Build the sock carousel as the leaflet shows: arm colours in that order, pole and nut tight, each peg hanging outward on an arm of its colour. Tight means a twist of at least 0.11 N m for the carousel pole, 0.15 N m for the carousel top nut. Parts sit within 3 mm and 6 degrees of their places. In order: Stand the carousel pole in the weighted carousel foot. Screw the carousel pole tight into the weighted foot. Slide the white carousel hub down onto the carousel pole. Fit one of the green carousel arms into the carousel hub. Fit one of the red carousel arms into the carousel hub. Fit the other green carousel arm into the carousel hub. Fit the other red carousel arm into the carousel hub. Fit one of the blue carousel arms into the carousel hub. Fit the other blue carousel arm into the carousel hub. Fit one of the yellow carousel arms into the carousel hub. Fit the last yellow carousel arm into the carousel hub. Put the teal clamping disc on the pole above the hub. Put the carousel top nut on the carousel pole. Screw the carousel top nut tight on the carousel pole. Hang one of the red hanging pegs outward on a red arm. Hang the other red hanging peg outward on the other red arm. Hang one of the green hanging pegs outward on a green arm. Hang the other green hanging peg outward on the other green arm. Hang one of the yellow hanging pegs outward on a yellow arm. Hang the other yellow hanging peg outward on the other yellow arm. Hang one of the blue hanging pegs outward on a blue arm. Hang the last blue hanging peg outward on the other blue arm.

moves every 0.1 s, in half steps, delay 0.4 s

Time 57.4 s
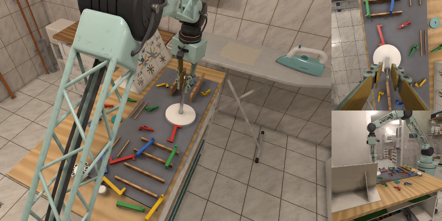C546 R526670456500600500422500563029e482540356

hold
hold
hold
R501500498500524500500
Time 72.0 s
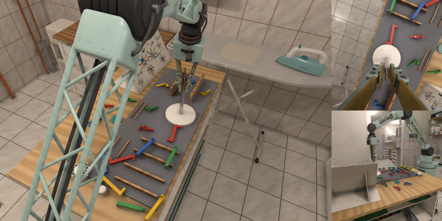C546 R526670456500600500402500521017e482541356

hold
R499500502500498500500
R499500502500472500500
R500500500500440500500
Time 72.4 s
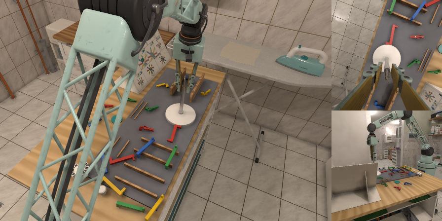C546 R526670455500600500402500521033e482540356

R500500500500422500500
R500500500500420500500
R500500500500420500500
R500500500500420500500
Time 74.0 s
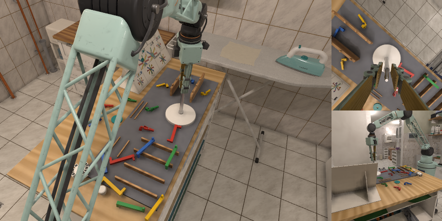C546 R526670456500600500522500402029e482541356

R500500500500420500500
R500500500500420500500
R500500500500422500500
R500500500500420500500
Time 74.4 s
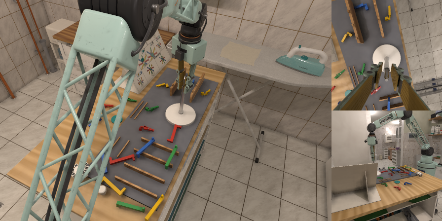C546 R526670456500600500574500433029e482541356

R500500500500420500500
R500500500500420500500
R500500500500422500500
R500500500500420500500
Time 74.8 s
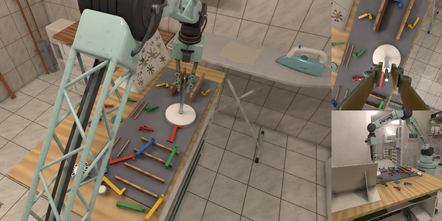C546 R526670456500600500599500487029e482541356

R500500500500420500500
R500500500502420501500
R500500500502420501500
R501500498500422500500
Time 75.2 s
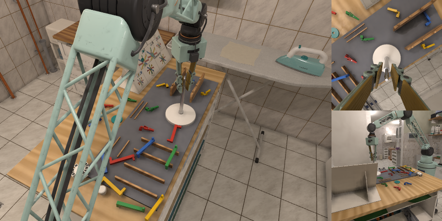C546 R526670456500600500588500547029e482541356

R500500500500422500500
R500500500500420500500
R500500500500420500500
R500502500500420500500
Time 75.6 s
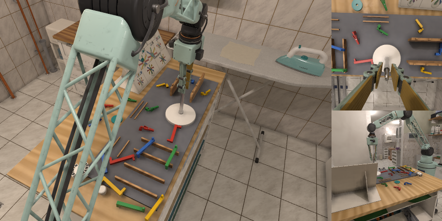C546 R526670456499600500551500586029e482540356

R500500500500422500500
R500500500501422498500
R500500500501420498500
R500500500500426500500
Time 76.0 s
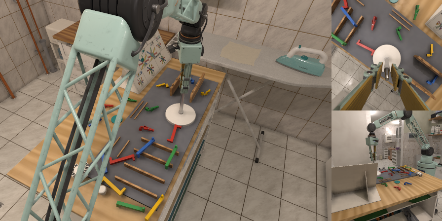C546 R526670456500600500485500599029e482541356

R500500500500454500500
hold
hold
hold
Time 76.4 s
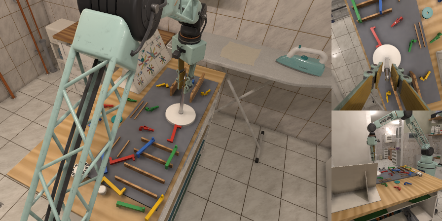C546 R526670456500600500431500572029e482540356

R500500500500500500484
hold
hold
hold
R500500500500506500500
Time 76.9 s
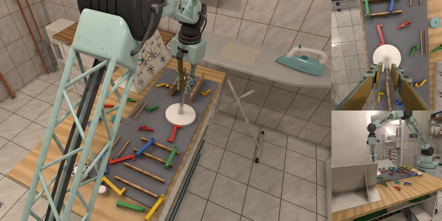C546 R526670456500600500422500563029e482540356

R500500500500534500500
R500500500499566502493
R501500498499578502504
R501500498500580500500
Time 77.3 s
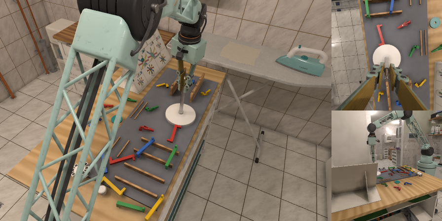C546 R526670456500600500422500563018e482540356

R500500500500580500500
R500500500500580500500
R500500500500578500500
R501500498500580500500
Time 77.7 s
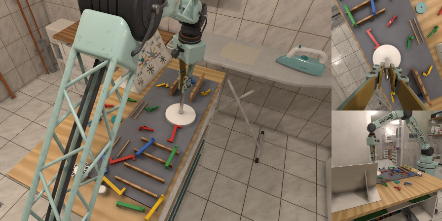C546 R526670456500600500454500589017e482541356

R501500498500580500500
R501500498500580500500
R500500500500580500500
R500500500500578500500
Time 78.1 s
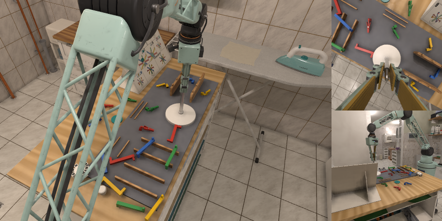C546 R526670456500600500513500599017e482541356

R501500498500578500500
R501500498500580500500
R501500498499580502500
R500500500499580502500
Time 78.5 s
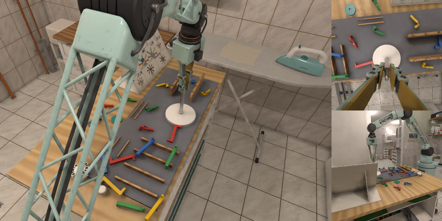C546 R526670456500600500568500573017e482540356

R500500500499580502500
R501500498498578499500
R501500498498578499500
R500500500500580500500
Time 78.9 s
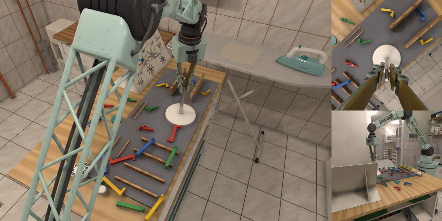C546 R526670456500600501596500528017e482540356

R500500500500580500500
R500500500500580500500
R501500498500580500500
R501500498500580500500
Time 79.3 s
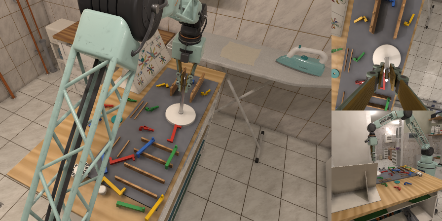C546 R526671456500600500595500468017e482541356

R500500500500580500500
R500500500500578500500
R500500500500578500500
R500500500500580500500
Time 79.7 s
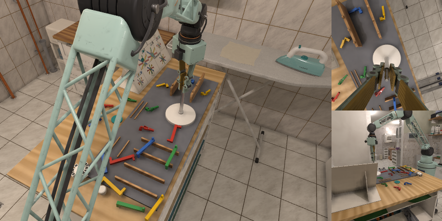C546 R526671456500600500552500415017e482540356

R500500500500580500500
R501500498500580500500
R501500498500580500500
R500500500500580500500
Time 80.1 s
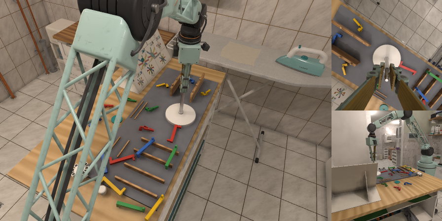C546 R526671456500600500494500400017e482540356

R500500500500580500500
R500500500500578500500
R501500498502580501500
R500500500500580500500
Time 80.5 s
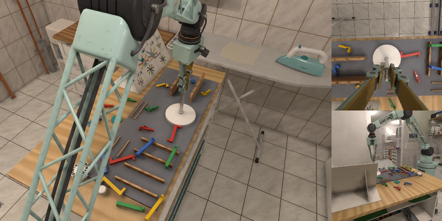C546 R526671456500600500438500422017e482540356

R500500500500580500500
R500500500500568500500
R501500498500538500500
R500500500500512500500
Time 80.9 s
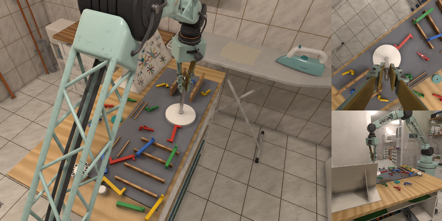C546 R526671456500600500404500472017e482540356

hold
hold
R500500500500500500515
R500500500500500500511
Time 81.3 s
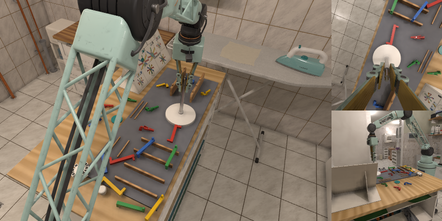C546 R526671456500600500402500519017e482540356

hold
hold
R500500500500490500500
R500500500500458500500
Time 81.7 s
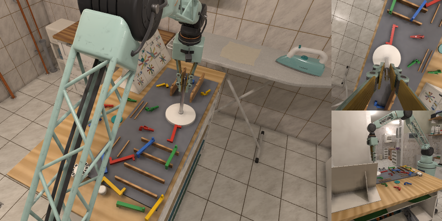C546 R526671456500600500402500520018e482540356

R500500500500430500500
R500500500500420500500
R500500500500420500500
R500500500500422500500
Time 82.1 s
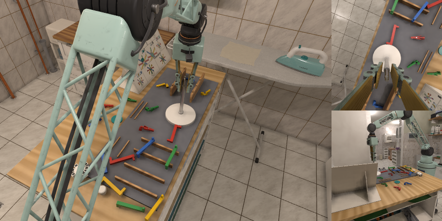C546 R526671456500600500401500517029e482540356

R500500500500420500500
R500500500500420500500
R500500500500422500500
R500500500500420500500
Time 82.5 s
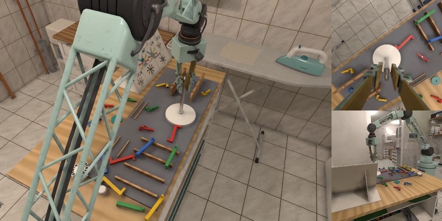C546 R526671456500600500408500461029e482540356

R501500498500420500500
R501500498500422500500
R500500500500420500500
R499500502500420500500
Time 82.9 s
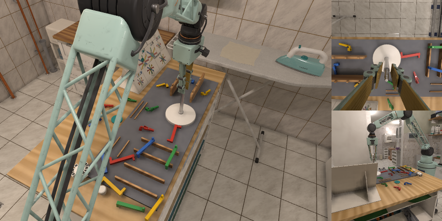C546 R526671456500600500454500411029e482540356

R500500500500420500500
R500500500500420500500
R500500500500422500500
R500500500500420500500
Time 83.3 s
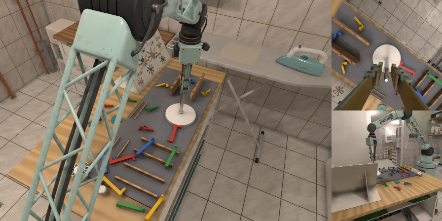C546 R526671455500600500506500400029e482540356

R500500500500420500500
R500500500500420500500
R500500500500420500500
R500500500500420500500
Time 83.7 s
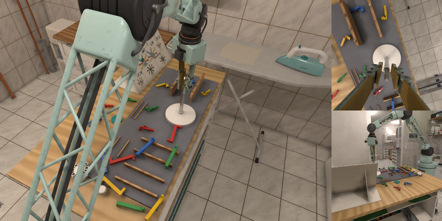C546 R526671456500600500562500422029e482541356

R500500500500422500500
R500502500500422500500
R500500500501420498500
R500500500501420498500
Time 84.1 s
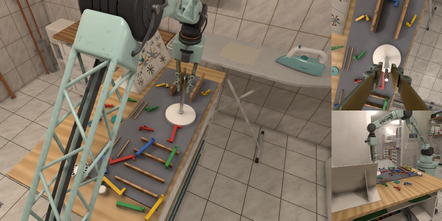C546 R526671456500600500598500480029e482541356

R500498500500420500500
R502500501500422500500
R500500500500446500500
R500500500500478500500
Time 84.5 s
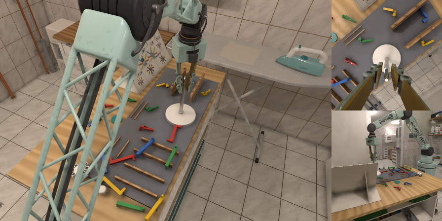C546 R526671456500600500592500540029e482541356

hold
hold
R498500499500500500472
hold
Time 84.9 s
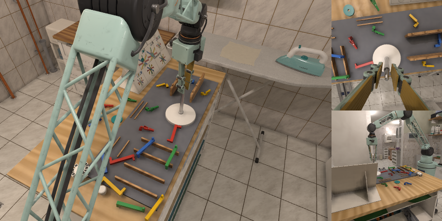C546 R526671456500600500565500576029e482541356

R500500500
hold
hold
hold
R500500500500502500500
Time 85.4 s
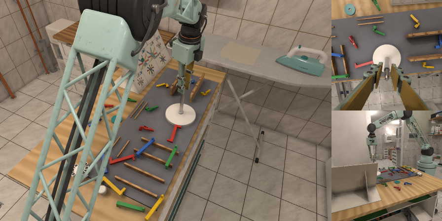C546 R526671456500600500563500578024e482541356

R500500500500524500500
R500500500500556500500
R500500500500574500500
R500500500500578500500
R500500500500578500500
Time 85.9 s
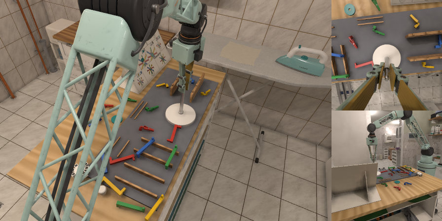C546 R526671456500600500563500577017e482541356

R500500500500578500500
R500500500500578500500
R500500500500580500500
R500500500500580500500
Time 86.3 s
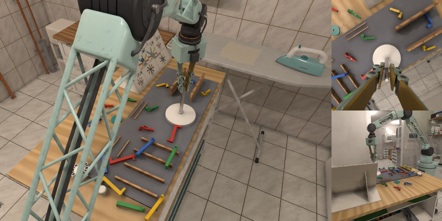C546 R526671456500600500593500537017e482541356

R500500500500578500500
R501500498500578500500
R501500498500578500500
R500500500500578500500
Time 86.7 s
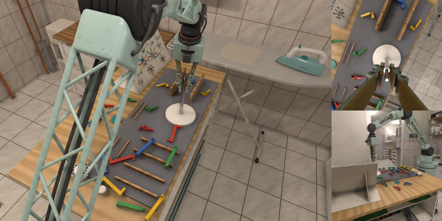C546 R526671456500600500597500477017e482541356

R500500500500578500500
R500500500500578500500
R501500498500578500500
R501500498500578500500
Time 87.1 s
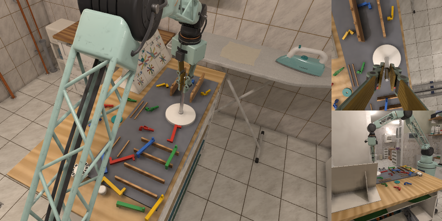C546 R526671456500600500567500426017e482540356

R501500498500578500500
R500500500499578502500
R500500500499580502500
R501500498500580500500
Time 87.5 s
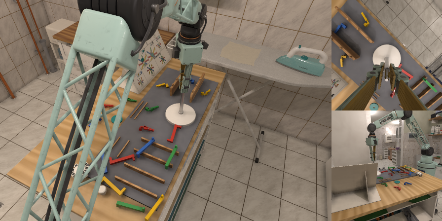C546 R526671456500600500521500402017e482540356

R501500498500580500500
R500500500500578500500
R500500500500578500500
R500500500500580500500
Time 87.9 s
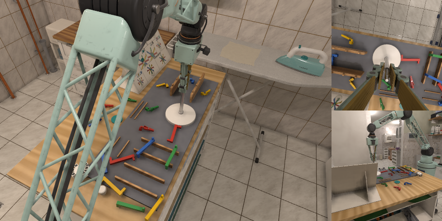C546 R526671456500600500463500407017e482541356

R500502500500578500500
R500502500500556500500
hold
R500500500500504500500
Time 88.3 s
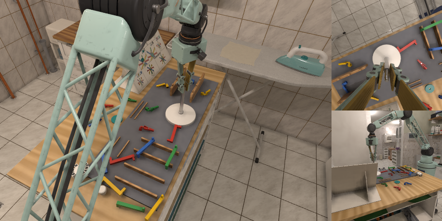C546 R526671455500600500413500451018e482541356

hold
R502500501500500500514
R502500501500500500511
hold
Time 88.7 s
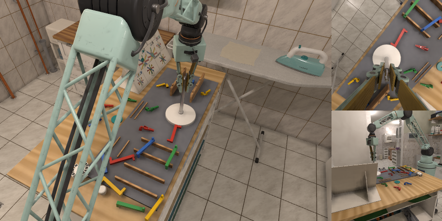C546 R526671455500600500401500489017e482540356

hold
hold
hold
hold
hold
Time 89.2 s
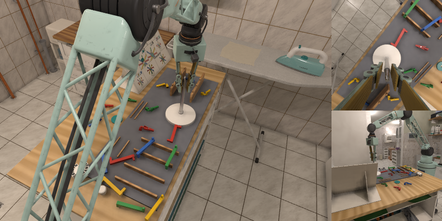C546 R526671456500600500401500489028e482541356

R497468500500492497540
R497440500500482497540
R493446499499466494540
R494480501499452492540
R489500501497442490537
R488502499499436489500
R485504496499434489500
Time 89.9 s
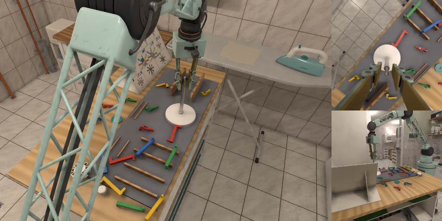C546 R526664456501600500402501482041e481539354

R484504495497434490500
R481506493496434492500
R479508488495434494500
R475506486495434494500
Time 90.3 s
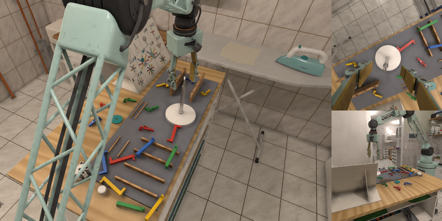C546 R524662456506600501414506449091e476536352

R471508485495436494500
R466512481494436495500
R464512477492434497500
R460516474491434498500
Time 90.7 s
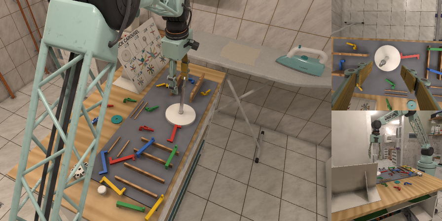C546 R520664454512599504457509410092e472532349

R455518470490436500500
R449522468490436500500
R444522464490434500500
R441524459489434501500
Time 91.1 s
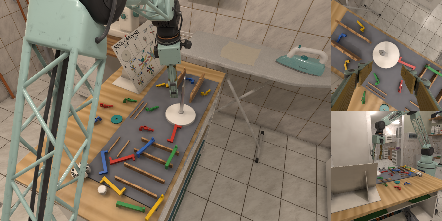C546 R513666450514599506506506400092e467528345

R437526457488436503500
R433528453488436506500
R430528451488436506500
R428530447488434509500
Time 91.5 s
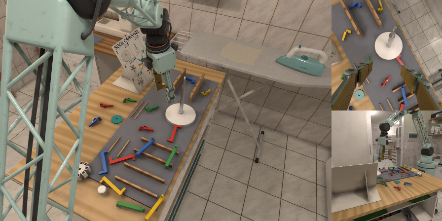C546 R502671443513599507554499416092e463524341

R423530446488434509500
R423530443490436510500
R420532440489436511500
R421532436490436513500
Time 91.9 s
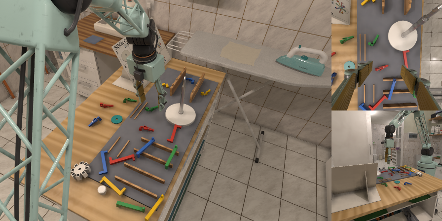C546 R487677433509600504588494453092e457521338

R419530435490436513500
R419526432492436514500
R420528433492436514500
R423528430493434515500
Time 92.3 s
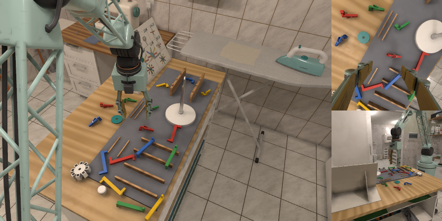C546 R473683422504600501600496496092e452519335

R423526430495434516500
R424524428495436516500
R424524428498436516500
R428522429499436517500
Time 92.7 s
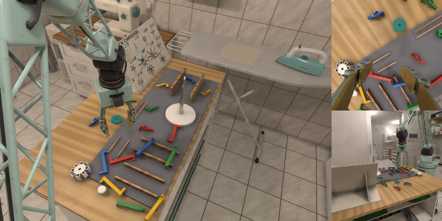C546 R455689407498600496590503544092e446517332

R434520431501436516500
R441518436501440516500
R448518442502448514500
R462530458501462511500
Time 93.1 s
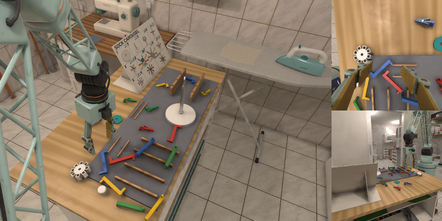C546 R438695392493599491556511582092e440515329

R474540472501478508500
R489530489498490506500
hold
hold
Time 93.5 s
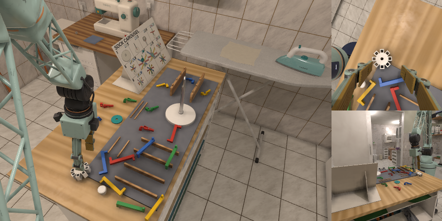C546 R423700376489599489506512599092e435514326

hold
R497520498502502501500
R494540495
R494542498
